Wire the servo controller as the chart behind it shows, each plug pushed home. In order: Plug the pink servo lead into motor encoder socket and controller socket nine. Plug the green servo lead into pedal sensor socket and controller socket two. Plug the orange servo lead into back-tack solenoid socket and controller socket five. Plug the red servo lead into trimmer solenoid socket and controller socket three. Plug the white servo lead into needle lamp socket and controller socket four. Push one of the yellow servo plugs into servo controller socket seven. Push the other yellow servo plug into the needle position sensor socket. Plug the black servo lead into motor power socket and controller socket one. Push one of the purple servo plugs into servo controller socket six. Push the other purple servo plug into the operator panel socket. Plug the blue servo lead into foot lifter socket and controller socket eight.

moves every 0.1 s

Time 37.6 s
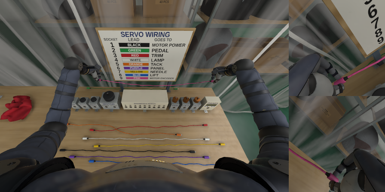C556 R618623366519598500502500600002t515533624i516558626m506544567r490542559l479541553e617594263 L418623369500600499498499400001t515464624i516441626m507455563r490457556l478458551e398610275 E500554

R500495493 B450500500
B446500500
L500498497 B447500500
B454500500
B466500500
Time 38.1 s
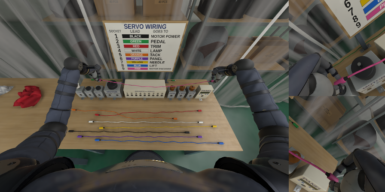C555 R618622367519598501502499600002t515533624i516558626m506544567r490542559l479541553e617595268 L418622370500600500498500400001t515464624i516441626m507455563r490457556l478458551e399610280 E500554

B481500500
hold
hold
L500502503499500500500
hold
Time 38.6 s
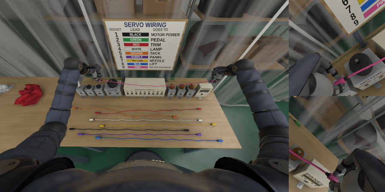C555 R618623366519598500502499600002t515533624i516558626m506544567r490542559l479541553e617594264 L418623370500600499498499400001t515464624i516441626m507455563r490457556l478458551e399610276 E500554

hold
hold
hold
hold
hold
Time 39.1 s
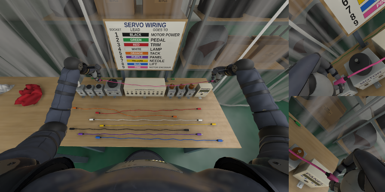C555 R618622367519598500502499600002t515533624i516558626m506544567r490542559l479541553e617594265 L418623370500600499498499400001t515464624i516441626m507455563r490457556l478458551e399610277 E500554

hold
hold
hold
Rt500506499r500500501l500500501
R498500500 L498500500
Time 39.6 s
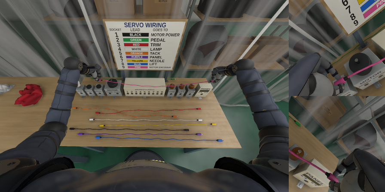C555 R618622367519598500502499600002t515533624i516558626m506544567r490542559l479541553e617594265 L418622370500600499498499400001t515464624i516441626m507455563r490457556l478458551e399610277 E500554

R489502495 L489502495
R478504490 L478504490
R469507486 L470508485
R464512483 L465513482
R466522481t500507498 L467522480
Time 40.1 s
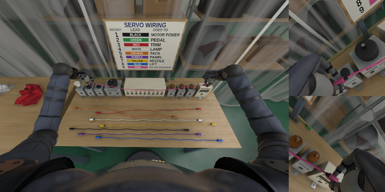C555 R604627360519598501502499600002t515533625i516558626m506544567r490542560l478541554e616598262 L404627363500600499498499400001t515464624i516441626m507455563r490457556l478458551e392610269 E500554

R471531480t500508497i501493498r500500499l500500499 L472531479
R481540480t500507498i501494499m500501499 L482539480
R491545481t500506498i501495499 L492544482
R497547484i501494498 L498547485
R500548487m500499501l501500501 L499547487
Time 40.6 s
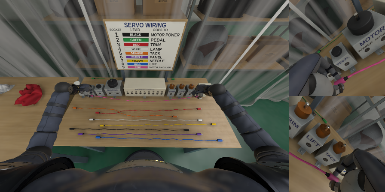C555 R597650351519598500502499600003t515534624i516558626m506545566r490542559l478541553e613606251 L397650354500600499498499400001t515464624i516441626m507455563r490457556l478458551e390615253 E500554

R500546491 L500545491
R500542494 L500542494
R500536497 L500536497
R500529499 L500529499
R500521500 L500521500
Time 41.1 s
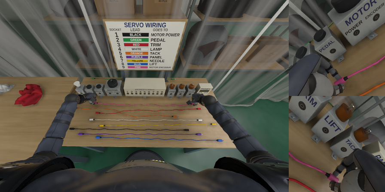C555 R597669348519598500502499600002t514534624i516558626m507544567r490542559l479541554e609612247 L397669351500600499498499400001t515464624i516441626m507455563r490457556l478458551e394620248 E500554

R500515500 L501515500
R500508500 L500507500
R500502500
hold
L500500500
Rt501505499i500496499 L500499500t501492497i501508497
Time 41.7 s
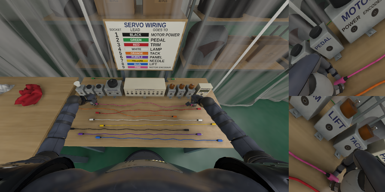C555 R597673348519598500502499600002t514533624i516558626m507544567r490542559l479541554e607614247 L397673351500600499498499400001t515464624i516441626m507455563r490457556l478458551e395621248 E500554

R500497500t500502500i500499500 L500497500500500501500t500497499i500503499
R500494500500500499500t500499500i500501500 L500493500500500502500t500501500i500499500
R500491500500500497500t500498500i500502500 L501491499500500504500t500502500i500498500
R500490499501500496500t500497500i500503500 L501491499501500506500t500503500i500497500
R499492499501500494500t500496500i499504500 L502492499501500509500t500504500i499496500
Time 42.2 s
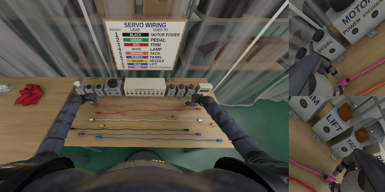C555 R597669348524597501502498600007t514531624i516561626m507544567r490542559l479541554e608613246 L396669351492600500498500400006t515467624i516438625m507455563r490457556l478458551e395620248 E500554

R498495500500500492500i499506500m500500502r500499503l500500502 L502495499501499510500t500505500m500501505r500502504l500502504
R497496501500501491500t501498500m500500505r500498503l500500503 L502496500501499512500m500501504l500501503
R498496500500501489500m500500505r500498503 L503496500501500514500i500499500m500501507r500502507l501502505
R498495500501500488500m500499503r500499503 L504495500501500516500m500500505l501500503
R497494500501500487500i500500499m500500502l500500502 L504495499501500518500m500500503r500500504l500500503
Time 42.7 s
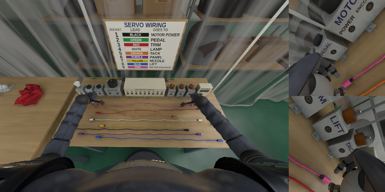C555 R596666348542591502502497600011t515528624i515566626m507543572r490539564l478541557e605615248 L397666351467594502499502400011t515472624i515434626m507457570r490460563l479460556e398623247 E500554

R497494500501500486500m500500502r500500502 L504494500502500518500m500500502r500500502l500500502
R497495500501501486500l500499501 L503495500502499518500m500500502r500500502
R498495500501501487500r500501501 L502495500501499517500r500500502l500500501
R498495500501500488500r500501501l500499501 L503496500501500515500m499500502l500500501
R498496500500500489500 L502496500501500513500m499500502
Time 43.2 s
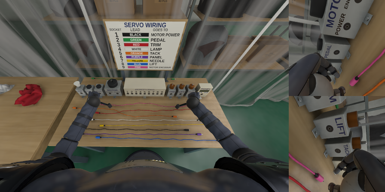C555 R596663348563578503502495600012t515528624i515566625m507543574r490540566l478540559e600618250 L398663351439579504499504400011t515472624i515434626m506457573r490460566l478460559e404625248 E500554

R498497499500500491500 L502497500501500511500
R499497500501500493500 L502498500501500509500
R499498500500500494500l501500500 L501498500501500508500l501501501
hold
hold
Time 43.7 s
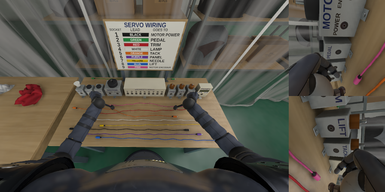C555 R596661348571571503501495600012t515528624i515566625m507543574r490540566l479539559e598619251 L398661351429571505498506400011t515472624i515434626m506457574r490460566l479461560e406627248 E500554

hold
R500507498500496500500 L499509499500502500500
R501515497500492500500 L498519498500504500500
R501520497500490500500 L498524497499504500500
R500521498501491500500e508496493 L499522498
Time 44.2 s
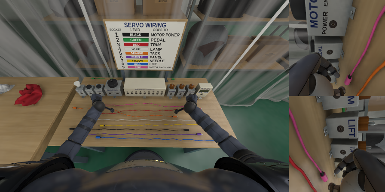C555 R596668348570571511490495599012t515528624i515566625m507543574r490540566l479539559e600619249 L397669351430571508494505400011t515472624i515434626m506457574r490460566l479461560e406627247 E500554

R500521498 L500518500500501500500
R501518500500498500500 L500514500
R500510500
L500502500
L500502500
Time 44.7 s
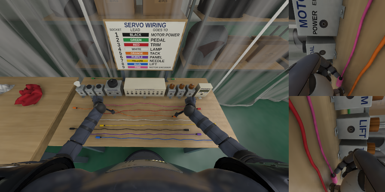C555 R596674348570570513487495599011t513529624i515566625m507543574r490540566l479539559e600619248 L397674351430571509493505400011t513471624i515434626m506457574r490460566l479461560e407627247 E500554

R500502500t503499500 Lt502501501
Rt503504500i500497500 Lt502497501i500505500
R500501500i500496500 Lt502496501i500506500
R500500500 L499501500t502495500i500507500
Rt503505500i501496500 Lt502493500i501507500
Rt502505500i500496500 Lt502493500i501507500
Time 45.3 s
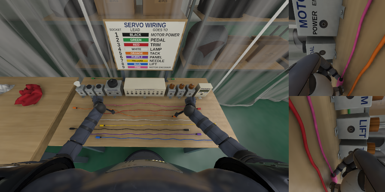C555 R596674348570570513487495599006t513532624i515562625m507543574r490540566l479539559e600619248 L397674351430571509493505400004t513467625i515441626m506457574r490460566l479461560e407627247 E500554

Ri500496500 Lt502497499i501504499
R500499501t502505500i500496500 L499499500t502493497i501508497m500500499r500500499l500500499
R500491501500499501500t502504499i500497499 L500490500500502500500t503489496i502512495m501500497r500500497l500500497
R499481500500497500500t502508497i501493497m500500498r500500498l500500498 L501479500499504501500l501500497
R493472500500492500500t501506498i501494498m500500497r500500497 L506472500498509502500t501492498i501506498m500500497r500500497
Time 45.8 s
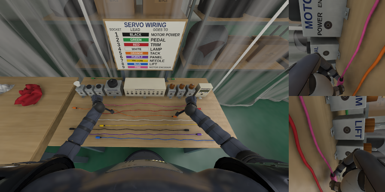C555 R596670347569571514485495599002t514534624i516559625m507543574r490540565l479540559e603617247 L397669351430570510490505401002t514467625i516443626m507457571r490460564l479461557e405626245 E500554

R486469501500488500500t501504499i501496499m500500497r500500497l500500497 L511469501497513503500t501493498i501505498m500500497r500500497l501499497
R479471502500485500500m500500497r500500497 L515472502497516503500m500500497r500500497
R474477503500484500500m500500497r500500497l500500498 L518477502497517503500m500500497l500499498
R472483502500483500500t500505498m500500497r500501498l500501498 L519484501496518504500i501507498r500499498
R472488501500482500500r500501498 L519489500496518504500i501506498
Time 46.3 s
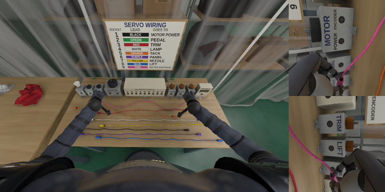C555 R584656349563570533458495591002t514534624i516559625m507543569r490541561l478540555e610611247 L406656352431567527461497408002t514467624i516442626m507456567r490460560l479460554e395621245 E500554

R473493499500482501500 L519494499496518504500t501492498i501507498
R472497498500483501500i500495498m500501499 L519498498496518504500t501494498i501506498
R472499498500483500500 L519500498497518503500t501493498i501507498
R472500498500482500500 L519501497497518503500i501506498
R473500498500482500500 L519500497496518504500
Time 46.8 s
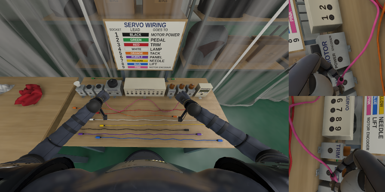C555 R568654349549570552431495572003t514534624i516559625m507544567r490541560l478541554e613607248 L417654352438564546433488427002t514467624i516442626m506456567r490459559l479460554e387614246 E500554

R473500498500483501500 L519500498496518504500t500494498
R472500498500483501500t501505499i501497499 L519500498496517503500
R472500498500482500500 L519500497496518503500
R472500499500482500500 L519500497496518503500t501492498i501508498m500499499r499499499
R473501499500483501500t501505499i500495499m500500499l500500499 L519500498496518504500t501493499i500506499
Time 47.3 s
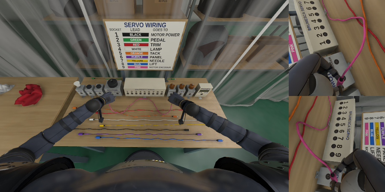C555 R552654349529570565411495545003t514534624i516559625m507544567r490541560l478541554e615603253 L428654351451564560414477454003t513467624i516442626m506456567r490459559l479460554e381607251 E500554

R473502500499483501500t501506498i500493498r500501499 L518502500496518504500t502492498i501508498l500499499
R474505502499482500500t501507498i501492498m500500498r500501498l500501498 L517504501496518503500t501490498i501509497m500500499r500499499
R476512506500482500500t501509497i501491497m500500497 L516511505496518503500t502489497i502510496m500500498r500499498l500499498
R479519510500483501500t502510497i502491497r499501498l500501498 L514518509496517503500t502488496i502511496m500500498r500499498
R484522513500485501500t502511497i502490497 L511522512497516503500t502487496i502512496m500500498
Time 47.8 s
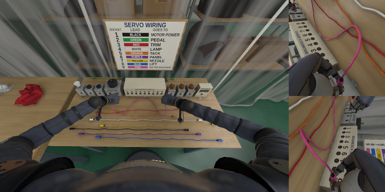C555 R538658351509570570402495517002t513534624i516558625m507545564r490542558l478542552e614598267 L437658352467565568406469484002t513467625i516443626m507455565r490457557l478459552e379602261 E500554

R489520515500487500500 L508521514497514503500l500500499
R494512516499492500500r500501499 L505514515498509502500r500500499
R499504515 L502505515
R500501508t502508498i501492497m500501499 L501501509t501489497i501510497
Rt501505499i500495498 Lt501493498i501507498
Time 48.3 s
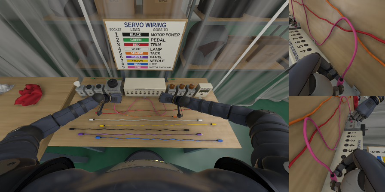C555 R534665359497571571400495502002t513535624i516558625m507545563r490543556l478542551e610591280 L440665360476566571406465501002t513466624i516443626m507455563r490457556l478459551e383601269 E500554

Rt501504499i500497499m500500501r500499501l501499501 Lt501494498i501506498m500500501r500500501l501500501
Rm499499503r500499502l501499502 Lm500500502r500501502l501501502
R500500500r500499502 Lm500500503r500501502
Rm500499502r500499502 Lr500500502
R500500501 L500500501
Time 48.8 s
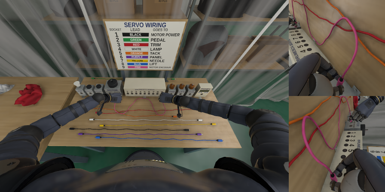C555 R534665359497571570400495502002t513534624i516559625m506544566r490542559l479541553e610591280 L440665360476566571406465501003t513467624i516443626m507455566r490458558l479460553e383601269 E500554

R500500502501501500500 L500501503
R500500503501502500500 L501501505500499500500
R500501503500503500500 L501500506501498500500
R500500504 L501499506
R500500505500502500500 L500500505
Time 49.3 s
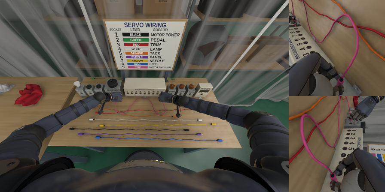C555 R534665360500571571400495505002t513534624i516559625m507544566r490542559l479541553e609593279 L441666363475566571406465499003t513467624i516443626m507455566r490458559l479460553e384602270 E500554

R500500506 L500500505
R500500506 L500500506
R500499506 L500500505
hold
Ri501495499m500500501l500500501 Lt501492498m500501500l500500501
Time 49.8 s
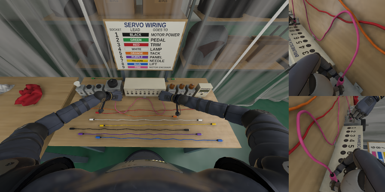C555 R534665363501571571400495506002t514534624i516559625m507544566r490542559l479541553e608593281 L441666365475566571406465499003t514467624i516443626m507455566r490458559l479460553e385602272 E500554

Ri500496499 Lt501491498i501507498
Lt501493498i501506498
Rt501508498i501492497 Lt501489497i502510496
Rt501513496i502487495m500501499r500501499l501500499 Lt502483495i503516494m500500499r500500499l500500499
R501500501i502488496m500501498r500501498l500500498 Lm500499498r500500498l500499498
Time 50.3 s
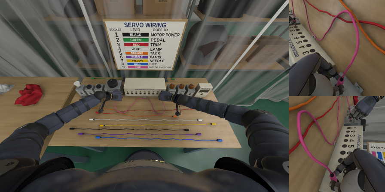C555 R534665363501570571400495506002t514534624i516558625m507544567r490542559l478541554e608593281 L441666365475566571406465499002t514466624i517443625m507456566r490458559l478460554e385602272 E500554

Rt501511497i502491497m500500497r500501497l500501498 L500500502t501487496i501512496m500499497r500499497
R500500503t501512496i502490496m500501497 L500500503t501485495i501514495
R500500505t501511497i501491497 L500500505t501483494i502517493l500500499
R500500507t501512496i501489496l500500499 L500500507t502480493i504520492m500500499
R501501509t501514495i502487495 L500500509t502478492i504522491
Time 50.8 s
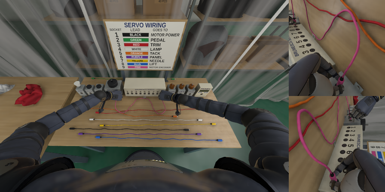C555 R534665365500571571400495506002t514535624i516558625m507545563r490543556l478542551e607592283 L441665367475566571406465499002t514466624i518443626m507455563r490457556l478459551e386602274 E500554

R501501510t501517494i503484494 L500500510t502475490i502524489
R501501510t501519493i503482492 L500501510500500500500t502474489i500524488
R502501512t501521492i503480491 L500501512
R502501514t501523491i503478490 L500500514t502475490
R501503513 L499500515
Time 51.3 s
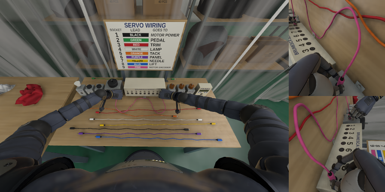C555 R534665368500570571400494506000t514537623i524557625m507545563r490543556l478542551e606590287 L441665370475566571406465499001t515466624i516444625m507455563r490457556l478459551e387602277 E500554

R501503510t504521492
Lt503473489
hold
hold
R501504505t501511496i502490496
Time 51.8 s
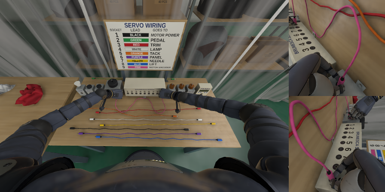C555 R534664369500570571400494506000t516538623i516555624m507545563r490543556l478542551e606590288 L441666370475566571406465499002t516467624i516445625m507455563r490457556l478459551e388602277 E500554

R501503503t499500500i500501500
R500503501t499498500i499502500
R499502499t499496500i499503500
R499505495t500496500i500503500
R499508492
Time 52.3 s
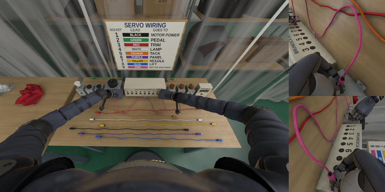C555 R534665366501570571400495506004t515533623i516559624m507545563r490543556l478542551e607591285 L441665370475566570406465499002t517467624i516445625m507455563r490457556l478459551e388602277 E500554

R499506495i500501500
Rt501499500
hold
hold
Rt500501500
R500502502
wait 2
R500503503
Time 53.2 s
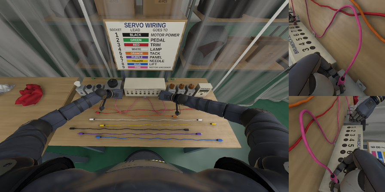C555 R534666365501570571400495506005t515532624i516560624m507545563r490543556l478542551e607593283 L441665370475566570406465499002t517467625i516445625m507455563r490457556l478459551e388602277 E500554

R500504504
hold
hold
Rt500499500i499504501m500499503r500499502l500499502
Rt500498501i500500502m499498512r500498510l501497509
Rt500498501i500499501
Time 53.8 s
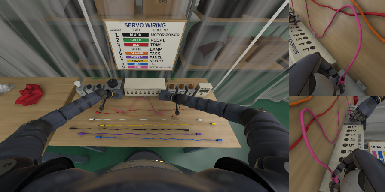C555 R534666366501570571400495506006t515532624i516562625m507544565r490542558l478541552e606593284 L441665370475566570406465499002t517467625i516445625m507455563r490457556l478459551e388602277 E500554

Ri500496500r500499506
Ri500494500
hold
Rt500502500i500499500
R500502502t501506499i501495498m500500499r500500499l500501499
Rt501510497i502491496m500500497r500500497l501500497
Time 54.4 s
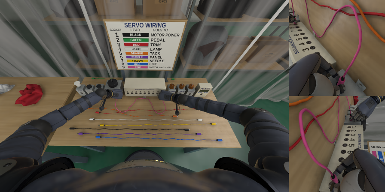C555 R534666366501570571400495506004t515531625i516557626m506543574r490540566l479539559e606593284 L441665370475566571406465499002t517467625i516445625m507455563r490457556l478459551e388602277 E500554

Rt500508498i501492497l501500497
Rt500509498i501492497m500500497r500500497l501501497
Rm500500497r500500497l501500497
Rt501509498m500500497r500500497l500500498
Ri501491497m500500497r500500497l500500498
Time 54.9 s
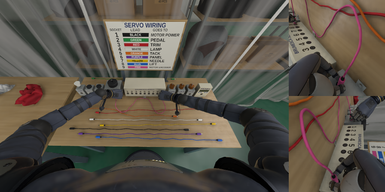C555 R534666366501570571400495506003t515533624i516557625m506544570r490540561l479539555e606593284 L441665370475566570406465499002t517467625i516445625m507455563r490457556l478459551e388602277 E500554

Rt502515495i503485494m500500497r500501497l500501498
Rt503520493i504480492m500500497
R499501503t503521492i504479491m500500497l500501498
Rt502521492i501478490m500500497r499501498
R499501503l500501499
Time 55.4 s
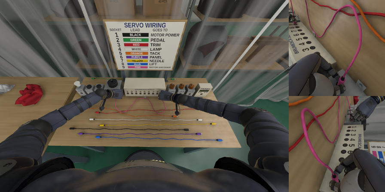C555 R534666366501570571400495506001t515534624i517556625m506544565r490541557l479541552e606593284 L441665370475566571406465499002t517467625i516445625m507455563r490457556l478459551e388602277 E500554

R500501505t504523491i504477489m500501498r500501499
R500501506t503521492i501479490r500502499
R500500508t504523491i503477489
R501500510t504524491
R501500510i503476489
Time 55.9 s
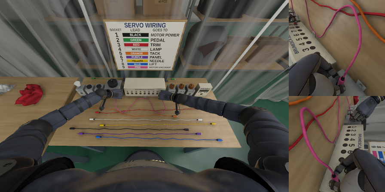C555 R534666366500571571400495506001t516534624i517556625m506545563r490543556l478541551e606592285 L441665370475566571406465499002t517467625i516445625m507455563r490457556l478459551e388602277 E500554

R502500512i503477489
R503499513
R503499513
Rt499524490i502477489
hold
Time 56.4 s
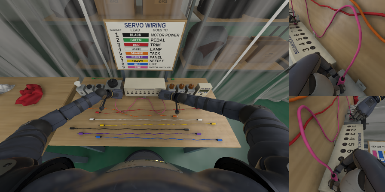C555 R534666368500571571400495506001t518534624i519555625m506545563r490543556l478541551e605591287 L441665370475566571406465499002t517467625i516445625m507455563r490457556l478459551e388602277 E500554

hold
hold
R501501505t500517494i501483493 L499500504t500481493i503517493
R500500502t500505499i500495499 L500499500t500494498i501505498
R500495498t501499500i501501500 L501496498t500501500i500499500
